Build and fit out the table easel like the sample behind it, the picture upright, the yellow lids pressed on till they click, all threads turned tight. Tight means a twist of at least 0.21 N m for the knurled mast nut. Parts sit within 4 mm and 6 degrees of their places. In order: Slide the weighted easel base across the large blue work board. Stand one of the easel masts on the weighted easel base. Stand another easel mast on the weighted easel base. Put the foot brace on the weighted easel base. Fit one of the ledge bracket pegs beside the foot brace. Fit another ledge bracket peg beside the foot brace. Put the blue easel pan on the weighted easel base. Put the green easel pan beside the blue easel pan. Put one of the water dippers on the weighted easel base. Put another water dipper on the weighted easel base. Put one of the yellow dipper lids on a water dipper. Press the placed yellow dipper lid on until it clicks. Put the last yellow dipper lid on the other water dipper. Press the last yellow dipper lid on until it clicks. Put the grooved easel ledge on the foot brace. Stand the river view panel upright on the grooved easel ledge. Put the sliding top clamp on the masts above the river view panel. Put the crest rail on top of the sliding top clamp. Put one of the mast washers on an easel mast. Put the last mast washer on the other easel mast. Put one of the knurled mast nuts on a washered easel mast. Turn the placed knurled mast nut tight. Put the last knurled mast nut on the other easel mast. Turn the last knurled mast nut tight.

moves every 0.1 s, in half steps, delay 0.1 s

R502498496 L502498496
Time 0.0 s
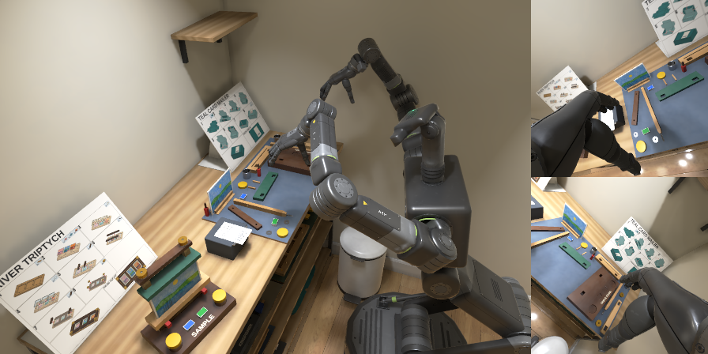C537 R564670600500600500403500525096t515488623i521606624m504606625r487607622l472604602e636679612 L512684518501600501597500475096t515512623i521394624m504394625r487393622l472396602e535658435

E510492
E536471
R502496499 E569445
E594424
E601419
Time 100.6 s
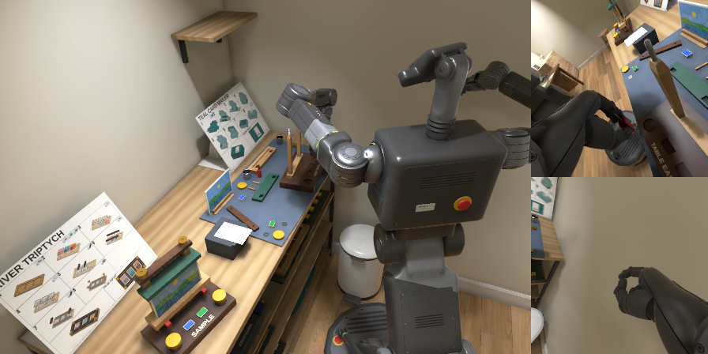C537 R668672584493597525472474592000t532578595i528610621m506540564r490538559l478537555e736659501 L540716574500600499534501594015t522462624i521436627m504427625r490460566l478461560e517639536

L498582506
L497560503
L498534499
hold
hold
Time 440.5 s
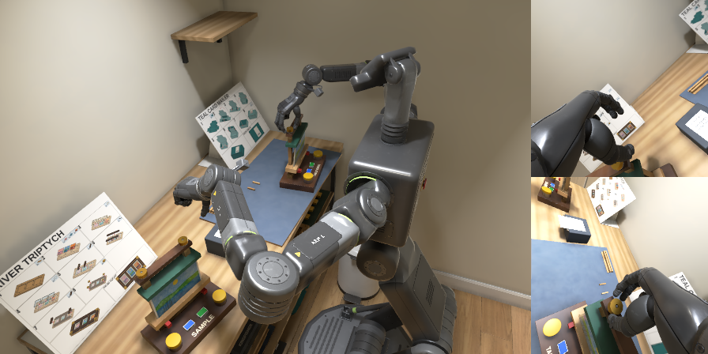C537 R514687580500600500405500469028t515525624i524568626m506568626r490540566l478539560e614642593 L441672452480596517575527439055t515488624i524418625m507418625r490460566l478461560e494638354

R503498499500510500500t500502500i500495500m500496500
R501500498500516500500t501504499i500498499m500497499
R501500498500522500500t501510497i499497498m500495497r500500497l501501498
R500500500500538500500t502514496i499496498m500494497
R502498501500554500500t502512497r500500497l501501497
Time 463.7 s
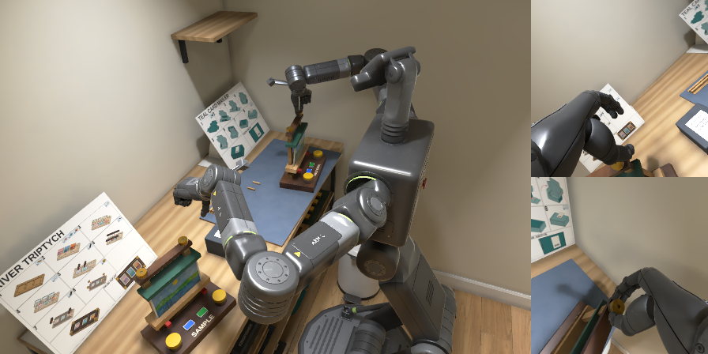C537 R526686613502600501525498597019t515528624i524561625m506564625r490543556l478542550e597633593 L441672452480596517575527439055t515488624i523418625m507418625r490460566l478461560e494638354

hold
R503498499498500504500t500505499i500498500m500496499
R505498498497496505500t500501500i500499500m500499500
R505498498498486504500t500499500i500501500m500501500
R503498499499472502500t500499500i500502500m500502500
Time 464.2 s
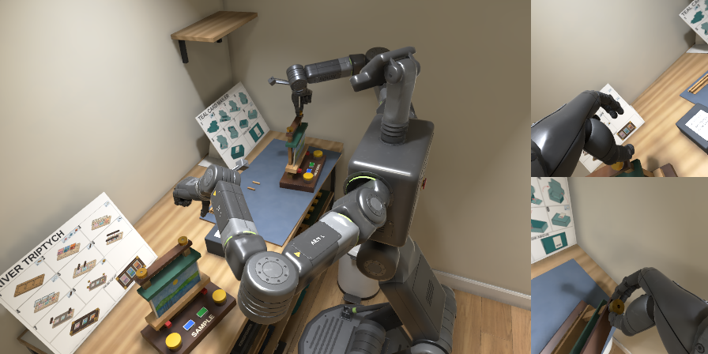C537 R526686613500600500523500597021t515527624i524561625m506564626r490543556l478542550e599633593 L440672452480596517575527439055t515488624i524418625m507418625r490460566l478461560e494638354

R503498499500440500500t500498500i500502500m500502500e558518500
R503498499500408500500t500498500i500503500m500503500
R503498499500390500500t500495500i500506500m500506500r500499502l500499501
R503498499499388502500i500506500r500497504l501498505
R502498501499390502500t500498500i500505500r500499505l500499504
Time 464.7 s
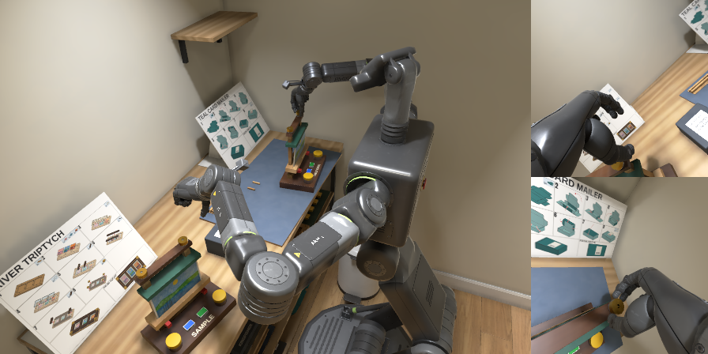C537 R526686613501600500458501591030t515523624i524567625m506570626r490542557l478541551e614640593 L441672452480596517575527439055t515488624i524418625m507418625r490460566l478461560e494638354

R499498502501394503500r500499503l501499505
R497498501501398503500m500500499r500500502l501499504
R498498499501402503500r500500502
R500498500500404500500r500500502l501499502
R500496500500402500500i500501500r500500502l500500502
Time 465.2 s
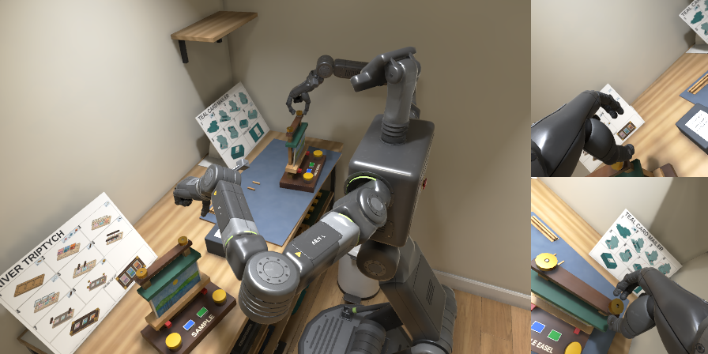C537 R526686613500600500403500525034t515522624i524571625m506572625r490541562l479539558e625648591 L441672452480596517575527439055t515488624i523418625m507418625r490460566l478461560e494638354

R500498500500400500500r500500502
R498498499499392502500r500500502
R498500499499388502500r500500502e417470514
R496498498499384502500
R498498499502386501500r500499501
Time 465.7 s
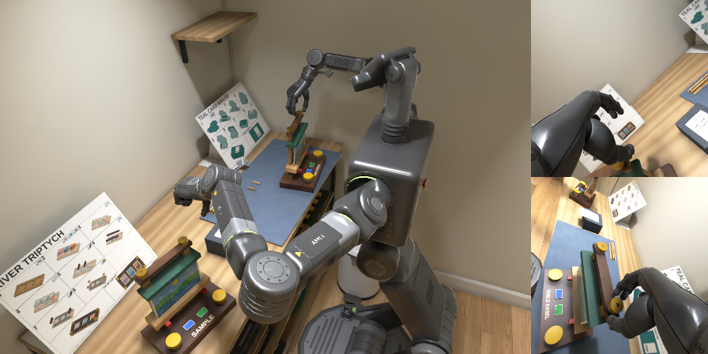C537 R527686613500600499421500439034t515522624i524572625m506572625r490541565l478539560e612644594 L441672452479596517575527439055t515488624i524418625m507418625r490460566l478461560e494638354

R499498497502386501500e378482501
R499498497500396500500
R499496497500434500500
R502498496501472498500
R505498498
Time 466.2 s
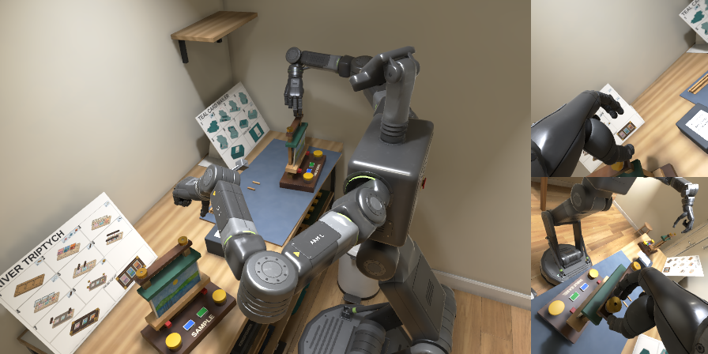C537 R526686613499600499486499401034t515522624i524572625m506572625r490540566l478539560e587640594 L440672452480596517575526439055t515488624i524418625m507418625r490460566l478461560e494638354

hold
hold
hold
hold
R500500500
hold
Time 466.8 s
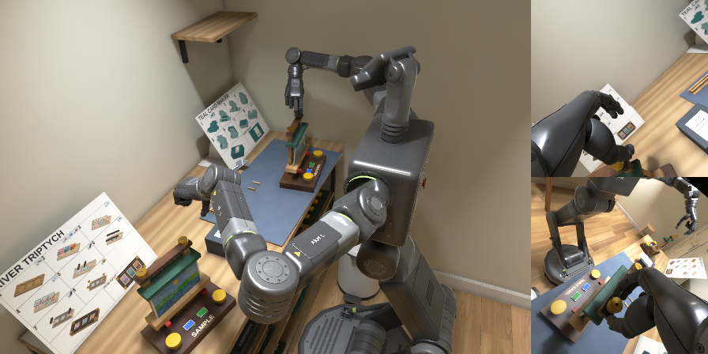C537 R526686613500600500487500401034t515522624i524572625m506572625r490540566l478539560e586640594 L440672452480596517575527439055t515488624i524418625m507418625r490460566l478461560e494638354

hold
hold
R506498496500502500500t500503500i500498500m500498500
R508496497500504500500t500508500i500492500m500492500
R508496497500508500500t500501500i500499500m500500501
R504496497499510502500t500505500i499498500m500498500r500501499l501500499
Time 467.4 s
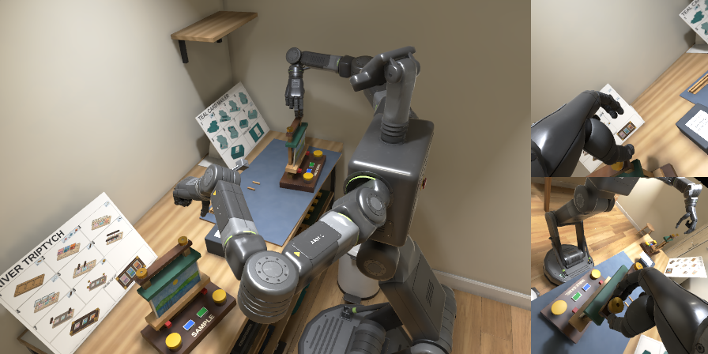C537 R527686613500600500486500401029t515525624i524569625m506569625r490540566l478539560e587640594 L440672452480596517575526439055t515488624i524418625m507418625r490460566l478461560e494638354

R501498498499516502500t500502500i500497500m500497500r500501500l501500500
R501498498500524500500t500503500i500496500m500495500
R501498498500538500500t500498500i500496500m500495500r500500501
R503498499500554500500t500499500m500499500e560498501
R503498499500582500500t501506499m500498499r500500499l500500499
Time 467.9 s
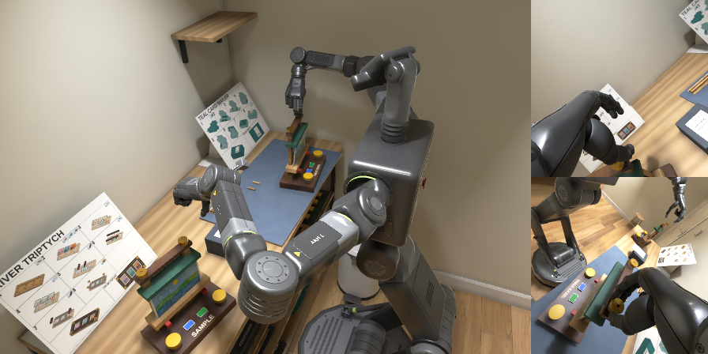C537 R527686613500600500469500405023t515527624i524564625m506566626r490541566l479539560e593641594 L440672452480596517575526439055t515488624i524418625m507418625r490460566l478461560e494638354

R503498499500606500500t502512497i500498499m500496498r500500497l500500497
R503498499500616500500t502515496i499496498m500494497
R502498501502616501500t501511497m500492497r500500497l501500497
R500498500502608501500i499495499m499490497r500500497
R497498501501604503500r500500497l501500498
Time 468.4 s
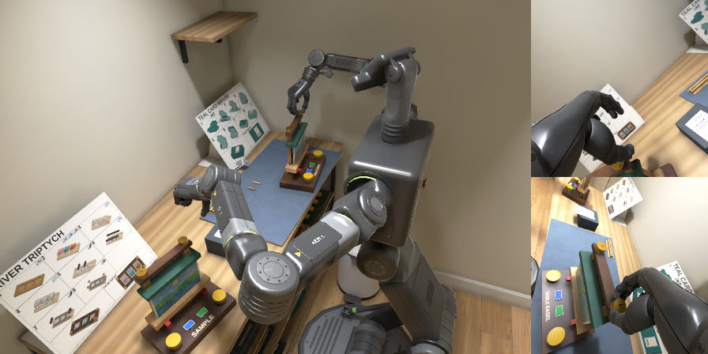C537 R527686613501600500408501461018t516532623i523563624m507567626r490540563l479539557e617645593 L441672452480596517575527439055t515488624i524418625m507418625r490460566l478461560e494638354

R497498501499600502500r500500497l500500498
R499498502500600500500t500508498i500497499m500492497r500500497l500500498
R499498502500600500500t500509498i500497499m500491497l500500498
R499498502500602500500r500501498l500501498e483482503
R499498502500606500500
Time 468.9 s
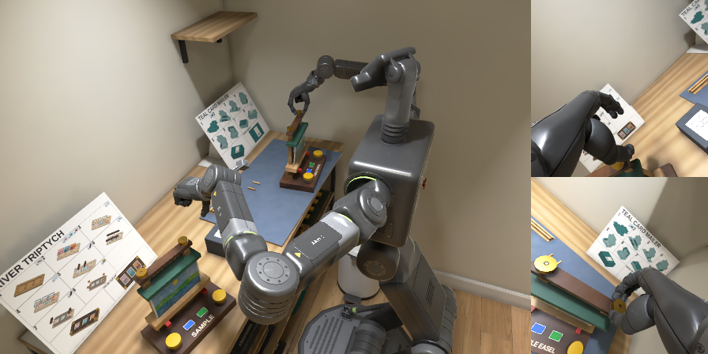C537 R527686613500600500411500545018t516531624i524562625m506566626r490540559l479540553e625649591 L441672452480596517575527439055t515488624i524418625m507418625r490460566l478461560e494638354

R499498502500612500500r499501498l500501499
R500500500500618500500t499506498i499499499m500493497l500501499e419448513
R502498501500622500500r500501499
R503498499501624498500i499498500l500501499
R503500499501622498500t500507498m499492497r500502499e385460497
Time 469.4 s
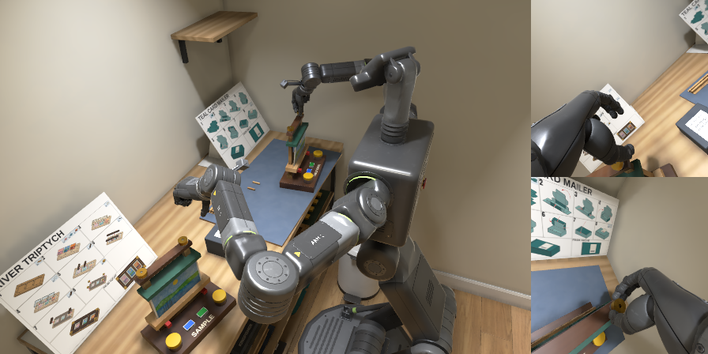C537 R526686613499600499487501599019t515530624i523562624m507566626r490541557l478541551e610638593 L440672452480596517575527439055t515488624i524418625m507418625r490460566l478461560e494638354

R502498496501622498500t500508498
R502498496500598500500t500509498i500496499m499491497
R503498495498552499500
hold
R506498496500502500500
